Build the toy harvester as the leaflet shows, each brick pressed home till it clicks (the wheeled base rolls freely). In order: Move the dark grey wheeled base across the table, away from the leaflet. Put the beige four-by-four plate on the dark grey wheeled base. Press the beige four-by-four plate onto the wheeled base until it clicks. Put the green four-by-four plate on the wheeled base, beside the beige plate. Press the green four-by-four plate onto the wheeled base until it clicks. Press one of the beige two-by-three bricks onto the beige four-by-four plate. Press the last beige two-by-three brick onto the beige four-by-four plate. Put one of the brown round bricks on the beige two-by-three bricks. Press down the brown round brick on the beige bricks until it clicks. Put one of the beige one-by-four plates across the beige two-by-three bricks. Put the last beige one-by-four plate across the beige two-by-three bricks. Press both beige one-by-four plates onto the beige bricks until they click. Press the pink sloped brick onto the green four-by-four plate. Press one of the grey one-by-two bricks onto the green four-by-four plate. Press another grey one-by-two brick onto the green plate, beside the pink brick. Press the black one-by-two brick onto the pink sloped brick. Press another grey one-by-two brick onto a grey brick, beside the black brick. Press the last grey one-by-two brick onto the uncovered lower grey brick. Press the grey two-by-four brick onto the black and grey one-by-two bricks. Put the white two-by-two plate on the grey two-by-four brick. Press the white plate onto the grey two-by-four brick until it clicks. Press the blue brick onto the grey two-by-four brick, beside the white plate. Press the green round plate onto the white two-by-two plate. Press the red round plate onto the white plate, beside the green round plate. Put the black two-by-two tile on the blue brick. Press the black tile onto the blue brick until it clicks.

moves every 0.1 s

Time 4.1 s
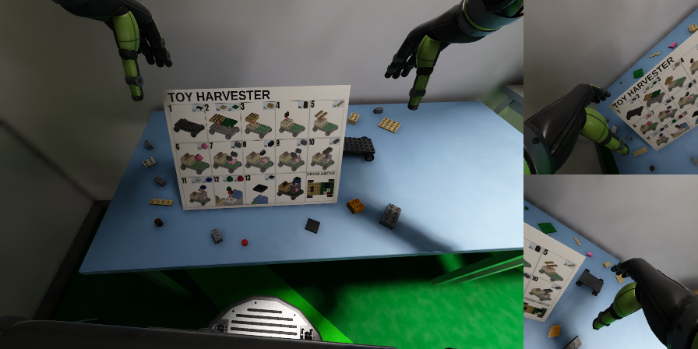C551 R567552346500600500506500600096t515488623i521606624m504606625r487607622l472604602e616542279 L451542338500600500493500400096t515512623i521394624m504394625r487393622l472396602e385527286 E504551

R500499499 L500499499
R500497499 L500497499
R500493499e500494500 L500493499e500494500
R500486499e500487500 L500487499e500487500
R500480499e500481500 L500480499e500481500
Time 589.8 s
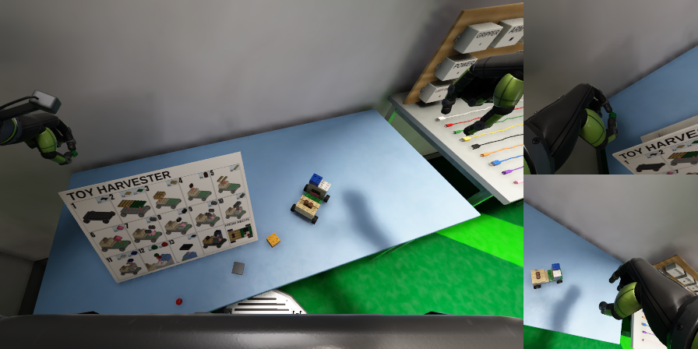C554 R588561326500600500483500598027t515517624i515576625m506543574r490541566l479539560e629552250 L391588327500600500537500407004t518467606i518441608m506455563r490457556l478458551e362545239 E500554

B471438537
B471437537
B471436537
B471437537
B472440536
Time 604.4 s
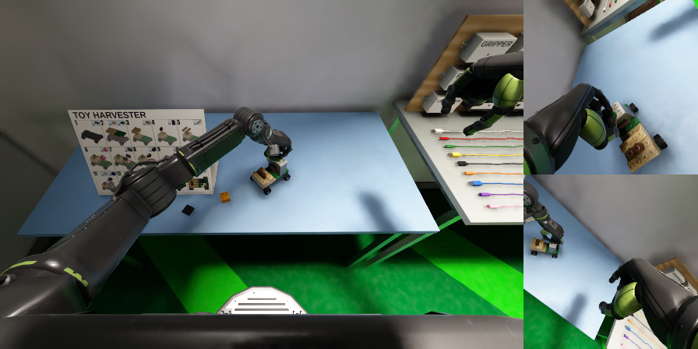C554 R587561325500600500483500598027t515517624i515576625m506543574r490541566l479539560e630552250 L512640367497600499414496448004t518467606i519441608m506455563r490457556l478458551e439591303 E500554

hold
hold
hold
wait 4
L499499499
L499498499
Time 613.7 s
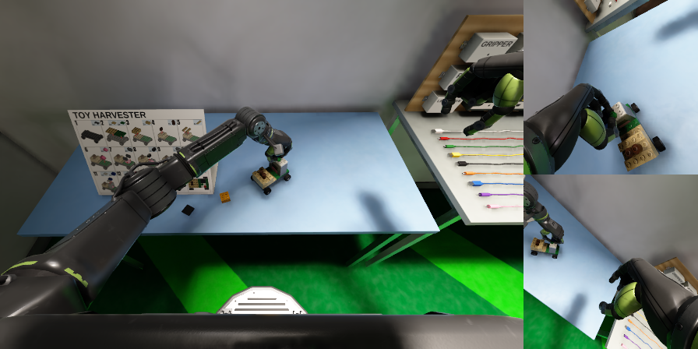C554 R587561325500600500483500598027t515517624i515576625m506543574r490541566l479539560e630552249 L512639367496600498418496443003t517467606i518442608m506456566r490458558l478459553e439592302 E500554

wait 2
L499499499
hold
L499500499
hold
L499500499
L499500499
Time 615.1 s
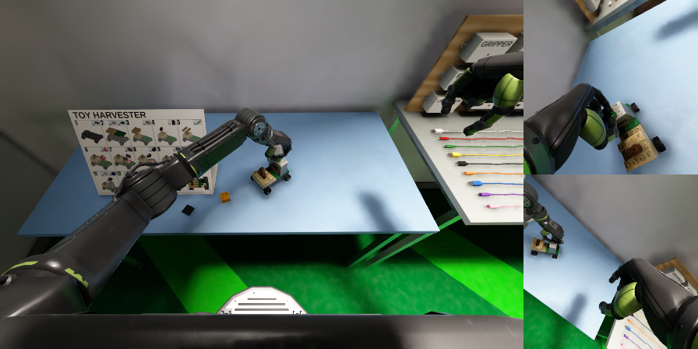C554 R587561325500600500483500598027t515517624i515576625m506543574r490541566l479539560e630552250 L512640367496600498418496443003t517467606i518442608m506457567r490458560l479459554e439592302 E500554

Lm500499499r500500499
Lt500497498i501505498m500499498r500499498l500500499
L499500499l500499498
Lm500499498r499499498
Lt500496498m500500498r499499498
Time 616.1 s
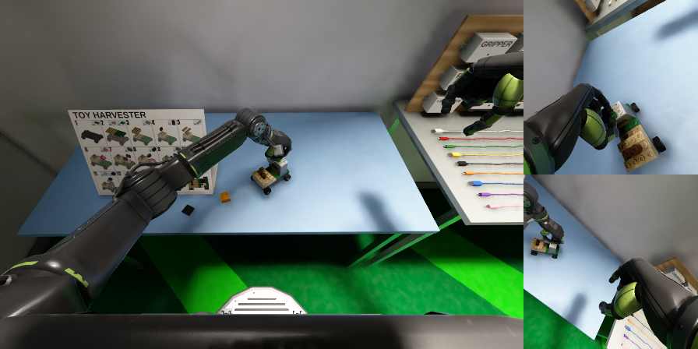C554 R587561325500600500483500598027t515517624i515576625m506543574r490541566l479539560e630552250 L512640367496600498418496443003t518467606i518442608m506455563r490457556l478459551e439592302 E500554

L499502499t500494496r500500499
L498503499
hold
hold
L499503499
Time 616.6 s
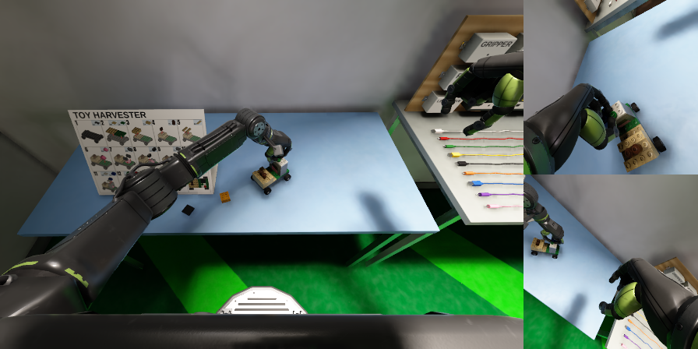C554 R587561325500600500483500598027t515517624i515576625m506543574r490541566l479539560e630552250 L512640368497600498418496443003t518466606i518442608m506455563r490457556l478459551e439592303 E500554

hold
L498504498500500500500
hold
hold
hold
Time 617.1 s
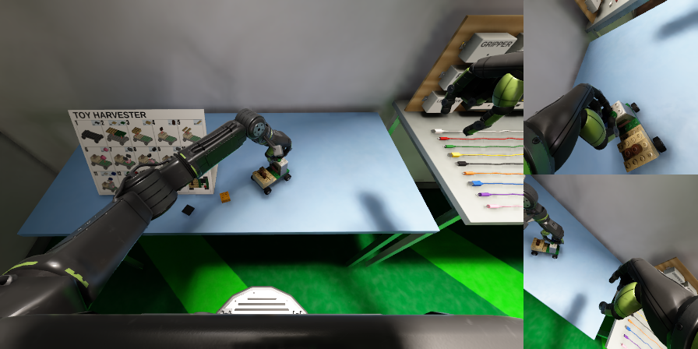C554 R587561325500600500483500598027t515517624i515576625m506543574r490541566l479539560e630552250 L512640368497600498418497442003t518466606i518441608m506455563r490457556l478459551e439592302 E500554

hold
hold
L498504498500500500500
L498505498501500498500
L498505498502500497500
L498505498502500497500t500495498i502508496
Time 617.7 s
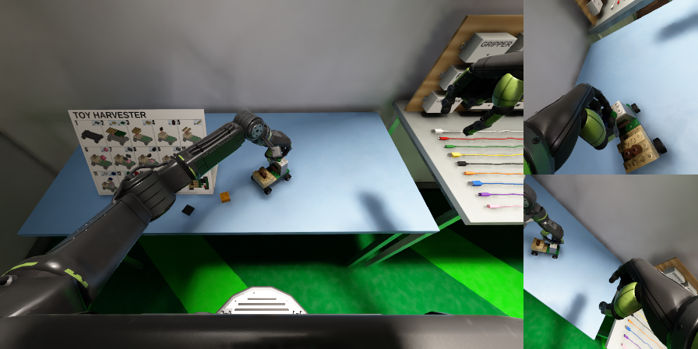C554 R587561325500600500483500598027t515517624i515576625m506543574r490541566l479539560e630552250 L512640368500600500418500442003t517466606i518441608m506455563r490457556l478459551e438593302 E500554

L498505498502500498500
L498506498502500498500
L498505497502500498500
L498505497
hold
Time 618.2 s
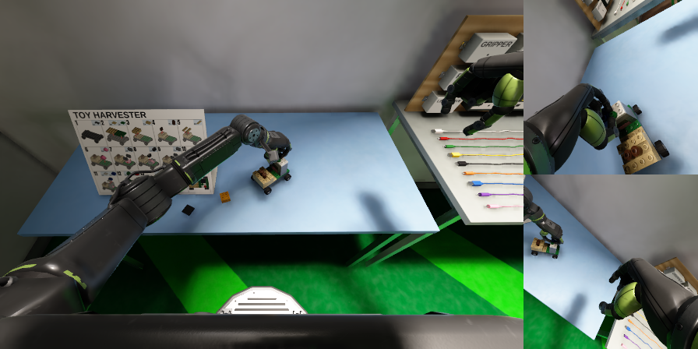C554 R587561325500600500483500598027t515517624i515576625m506543574r490541566l479539560e630552250 L512641368504600504418506442003t517466606i519441608m506455563r490457556l478459551e436595300 E500554

L499506498
hold
hold
hold
hold
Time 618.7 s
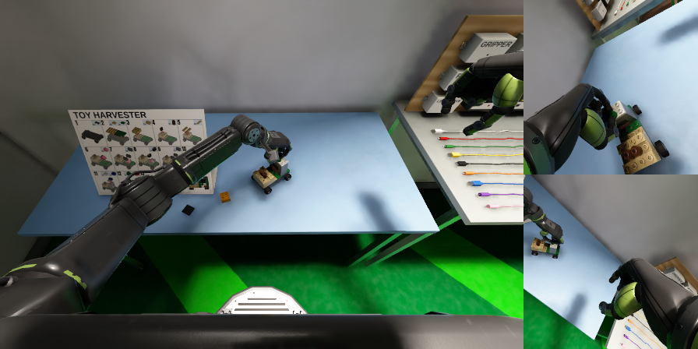C554 R587561325500600500483500598027t515517624i515576625m506543574r490541566l479539560e630552250 L512641368504600504418506442003t517466606i519441608m506455563r490457556l478459551e436595300 E500554

L498503497t500498499i500504498
L498500497t499500500i500501500
L499499498t500502500i500498500
L499498498t500505501i500496500
L499497499t500507501i499492500m500501503r500501502l500501501
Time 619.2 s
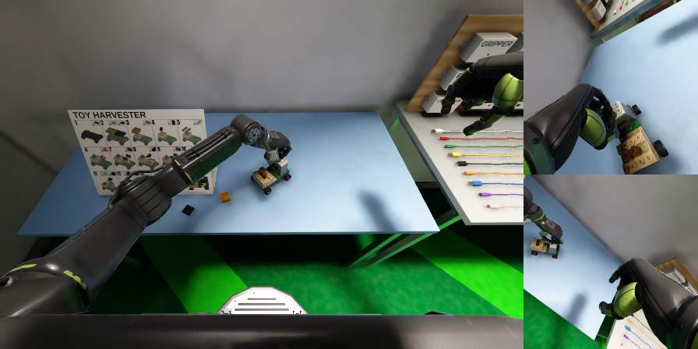C554 R587561325500600500483500598027t515517624i515576625m506543574r490541566l479539560e630552250 L512641367503600503418505442006t517468606i519440608m506455563r490457556l478459551e436595300 E500554

L498495499t500504500i499494500m500501506r501503503l501503503
L494488498t500501500r500502506l501502505
L487482495m500500506r500501504
L472485489500501500500m500500505
L456494483499503500500m500500505r500500502l500500502
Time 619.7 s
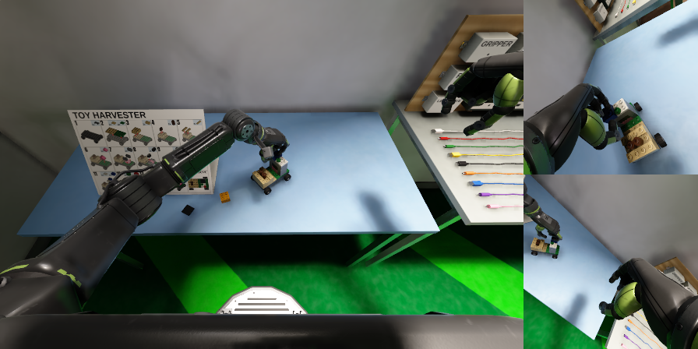C554 R587561325500600500483500598027t515517624i515576625m506543574r490541566l479539560e630552249 L506635365503600504418505443012t517472607i518434608m506456571r490459562l479461556e428595299 E500554

L448501480499504500500r500500502l500501502
L447505479499505500500r500500502l500500502
L447507479499505500500r500500502l501500502
L447507480499506500500r500500502
L447507480499507501500r500500502
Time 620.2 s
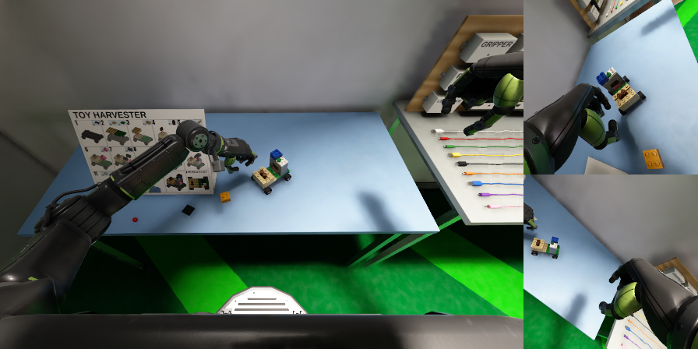C554 R587561325500600500482500598027t515517624i515576625m506543574r490541566l479539560e631552249 L478638355503600503413504450012t517472607i518434608m506456574r490459565l479461559e405596287 E500554

L447507480499507501500l500500501
L447508480499506501500
L447508480499506500500
L447507480499507500500
L447507481499507501500
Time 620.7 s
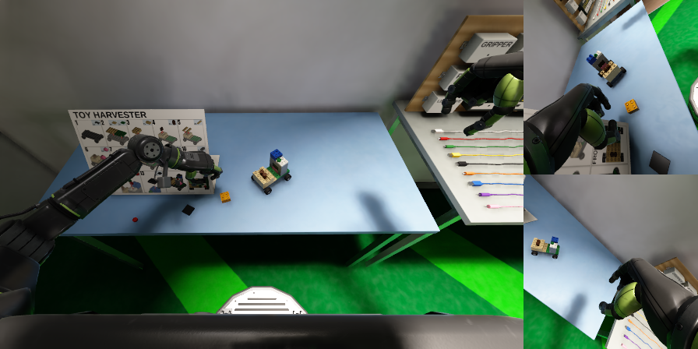C554 R587561325500600500483500598027t515517624i515576625m506543574r490541566l479539560e631552249 L450642344502600502408503462012t517472607i518434608m506456574r490459566l479461560e387592272 E500554

L447507481499507501500
L448508480499507501500e479485478
L448508480500507501500
L447508480500506500500
L448507480499506500500
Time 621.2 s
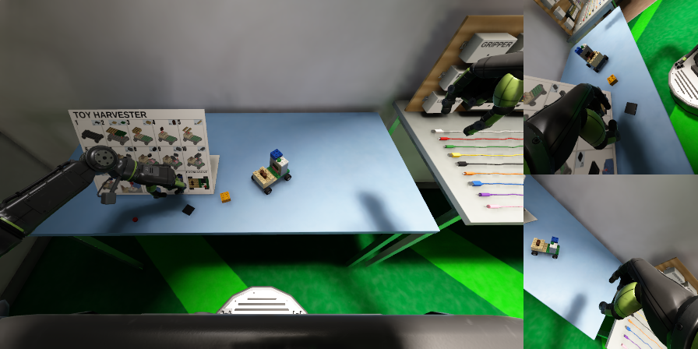C554 R587561325500600500483500598027t515517624i515576625m506543574r490541566l479539560e631552250 L422647334502600502404502474012t517472607i518434608m506456574r490459566l479461560e376585260 E500554

L448507480499506501500
L448509481499506501500
L450513481499505501500
L456518483499504501500
L466522487500503501500
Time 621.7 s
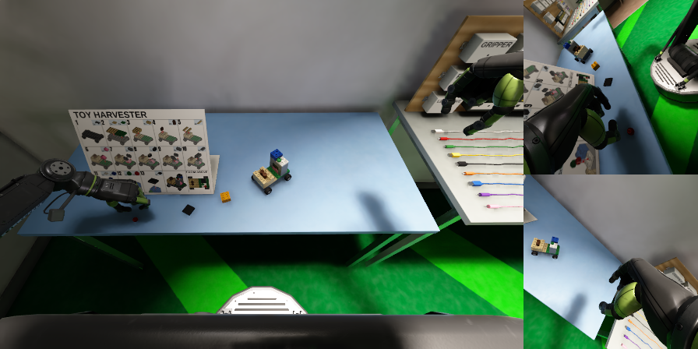C554 R587561326500600500483500598027t515517624i515576625m506543574r490541566l479539560e631552250 L395653324501600500401501483012t517472607i518434608m506456574r490459566l479461560e373582254 E500554

L481523492
L493519496
L499510498
L501503499
hold
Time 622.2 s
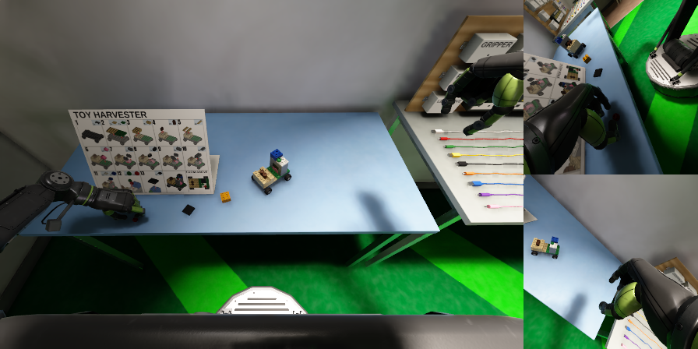C554 R587561326500600500483500598027t515517624i515576625m506543574r490541566l479539560e631552250 L390661322501600500401501484012t517472607i518434608m506456574r490459566l479461560e375585254 E500554

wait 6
L501499499
hold
hold
hold
L501500500
L501502501500501500500
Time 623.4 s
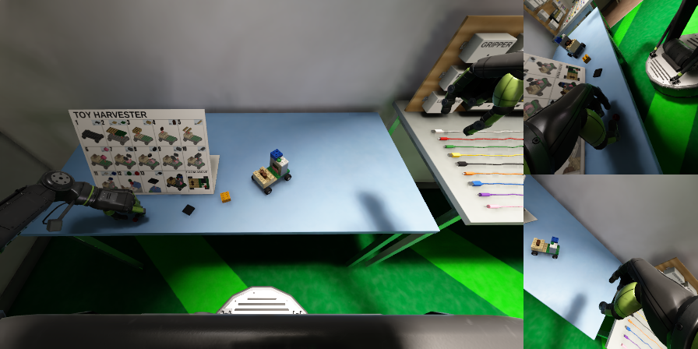C554 R587561326500600500483500598027t515517624i515576625m506543574r490541566l479539560e631552250 L391662323500600500401500484012t517472607i518434608m506456574r490459566l479461560e375585255 E500554

L501505502
L501509501
L500510499
L499508499
L500506499
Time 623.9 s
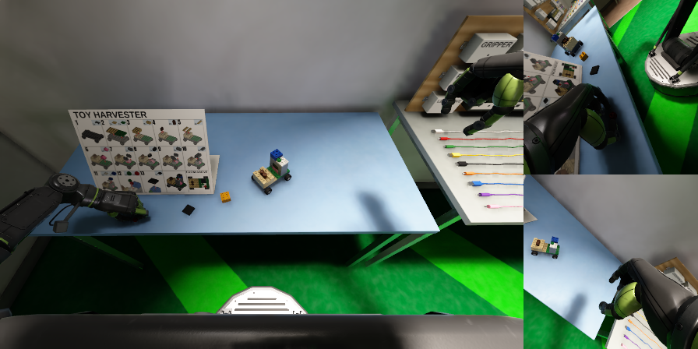C554 R587561326500600500483500598027t515517624i515576625m506543574r490541566l479539560e631552250 L391666323500600500401500485012t517472607i518434608m506456574r490459566l479461560e377588256 E500554

L501505499
L500503499
L500502499
Li499500501
L500501499
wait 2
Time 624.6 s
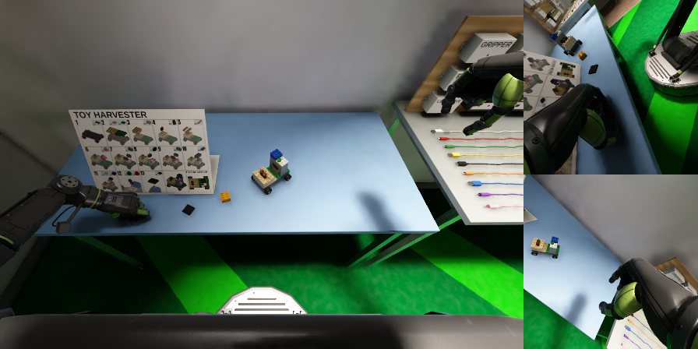C554 R587561326500600500483500598027t515517624i515576625m506543574r490541566l479539560e631552250 L391668323500600500401500485012t517472606i518435607m506456574r490459566l479461560e378589257 E500554

L499497499t500495500i500504501
L499495499
L500495500i501505500
Li501506500
L500498499t501499500i501505500
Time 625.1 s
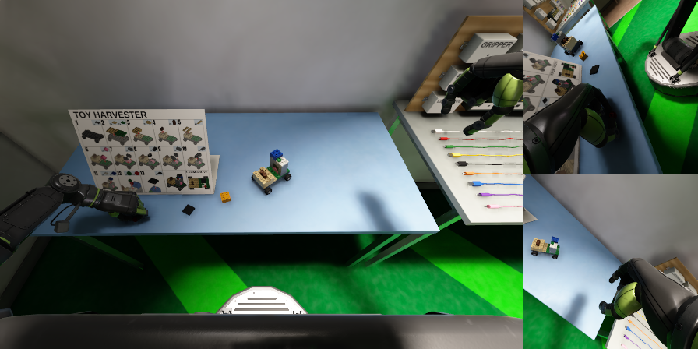C554 R587561326500600500483500598027t515517624i515576625m506543574r490541566l479539560e631552250 L391666323500600500401500485004t517467606i518440608m506456574r490459566l479461560e377588257 E500554

Lt500502500i500505500
Lt500501499i500501499
Lt500498498i500502498m500500498r500500498l500499498
Lt501496498i501503497m500500497r500500497l501500497
Lt501495499i501505498m500500497
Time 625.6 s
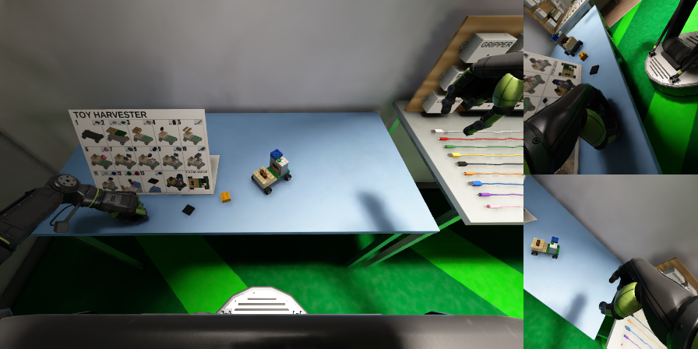C554 R587561326500600500483500598027t515517624i515576625m506543574r490541566l479539560e631552250 L391666323500600500401500485004t518467606i518442608m506456573r490459564l479461558e377588256 E500554

Lm500500497r500500497l501499497
Lm500500497r500500497l501500497
Lt500496498m500500497
Lm500500497r500500497l500500498
hold
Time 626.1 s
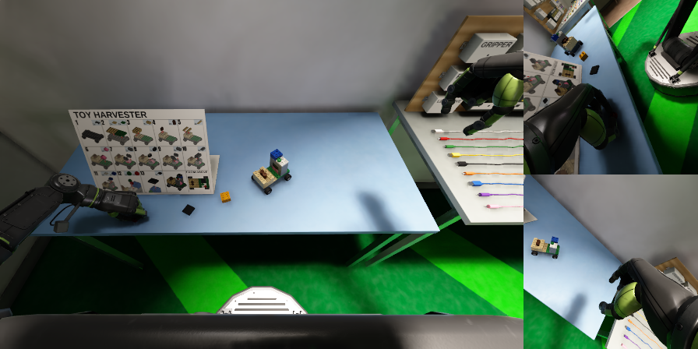C554 R587561326500600500483500598027t515517624i515576625m506543574r490541566l479539560e631552250 L391666323500600500401500485003t518467607i518442608m507456568r490460560l479461554e377588257 E500554

Lm500500497r500499497l500499498
L500494499
L500483499m500500497r500499498l500499498
L505470501500499500500
L514460504500496500500
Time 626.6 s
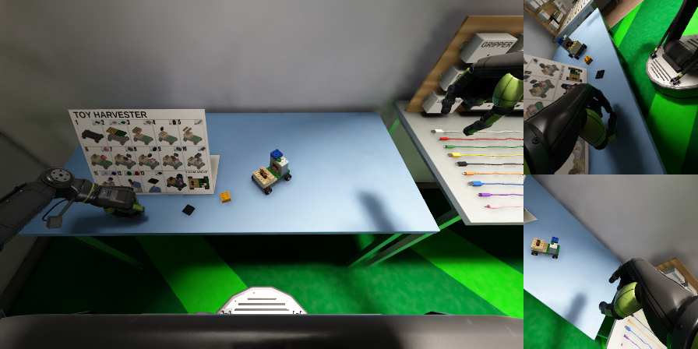C554 R587561326500600500483500598027t515517624i515576625m506543574r490541566l479539560e631552250 L392657324500600500401500484003t518467607i518442608m507456564r490459557l479459551e375585255 E500554

L527461508500494500500t499496497m500499498r499499499l500499499
L539469512500494500500
L548480515500493499500
L551487517500492499500
L552491517500491499500e508508515
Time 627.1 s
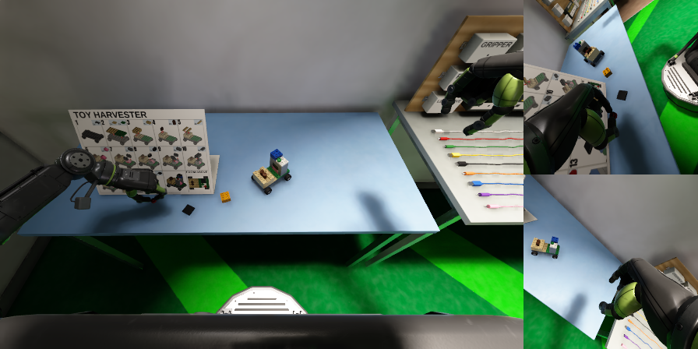C554 R587561326500600500483500598027t515517624i515576625m506543574r490541566l479539560e631552250 L415645332500600500404500471004t517467607i518442609m507455562r490458556l478458551e374583256 E500554

L552492517500490500500
L552493517500490500500
L552493517501490499500
L552493517501489499500
L552493516500489500500
